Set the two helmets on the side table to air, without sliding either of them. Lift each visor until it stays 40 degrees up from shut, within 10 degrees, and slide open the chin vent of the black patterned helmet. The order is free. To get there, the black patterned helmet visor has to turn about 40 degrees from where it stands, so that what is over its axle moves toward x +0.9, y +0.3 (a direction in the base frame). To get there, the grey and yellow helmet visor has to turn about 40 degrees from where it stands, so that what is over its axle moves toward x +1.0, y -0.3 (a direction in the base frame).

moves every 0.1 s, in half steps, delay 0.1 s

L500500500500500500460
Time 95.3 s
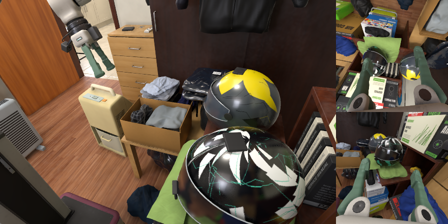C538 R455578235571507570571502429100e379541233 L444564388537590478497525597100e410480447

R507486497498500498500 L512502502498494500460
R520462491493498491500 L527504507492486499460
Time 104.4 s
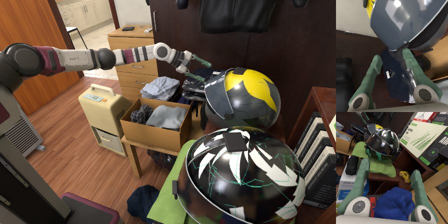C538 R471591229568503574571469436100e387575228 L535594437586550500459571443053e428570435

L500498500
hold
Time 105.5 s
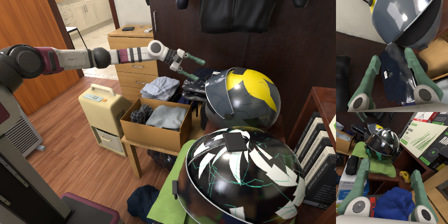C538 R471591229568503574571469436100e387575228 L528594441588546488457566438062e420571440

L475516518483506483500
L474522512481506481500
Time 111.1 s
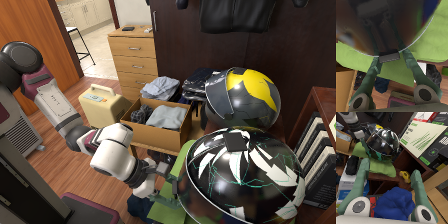C538 R471591229568503574571469436100e387575228 L497624316567574501501500400052e420605355

hold
hold
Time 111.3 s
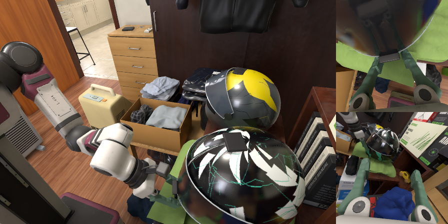C538 R471591229568503574571469436100e387575228 L497624315567574501501500400041e420605355

hold
hold
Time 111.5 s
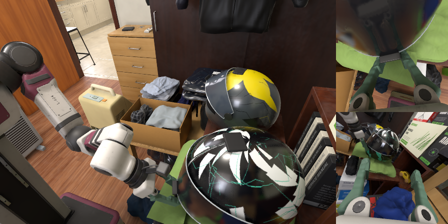C538 R471591229568503574571469436100e387575228 L497624316567574501501500400035e420605355

hold
L498504500
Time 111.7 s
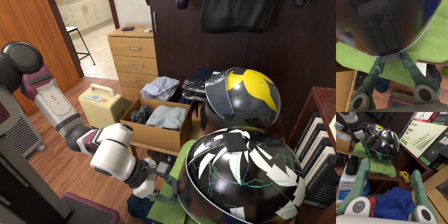C538 R471591229568503574571469436100e387575228 L497624316567574501501500400035e420605355

L500510500
L500516500
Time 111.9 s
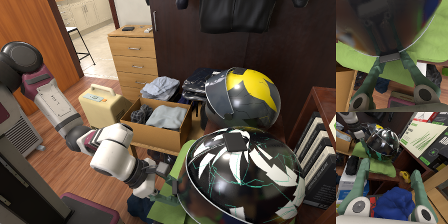C538 R471591229568503574571469436100e387575228 L497624316567574501501500400035e419605355

L500522500
L502522500
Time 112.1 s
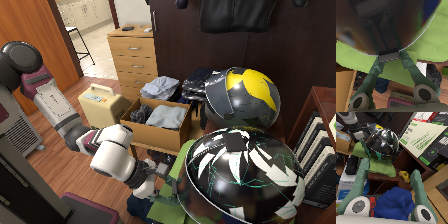C538 R470590229568503574571469436100e387575228 L497625316567574501501500400035e419606356

L502520500
L500516500
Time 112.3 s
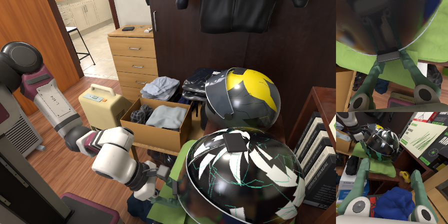C538 R471591229568503574570469436100e387575228 L497627316567574501501500400035e419606356

hold
hold
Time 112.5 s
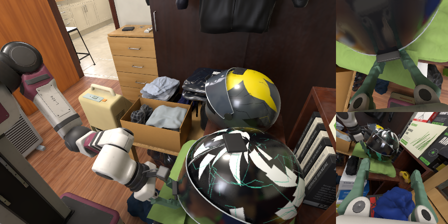C538 R470590229568503574570469436100e387575228 L497627316568574501501500400035e418606356

hold
hold
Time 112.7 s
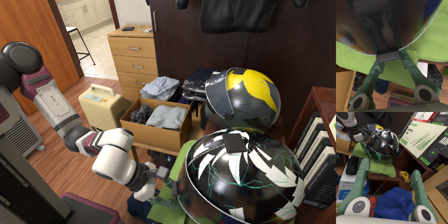C538 R470590229568503574570469436100e387575228 L497628316567574501501500400035e418606356

L502508498500500502517
hold
hold
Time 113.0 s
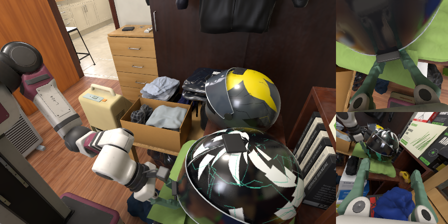C538 R470590229568503574570469436100e387575228 L497628316567574501501500400035e418606356

hold
hold
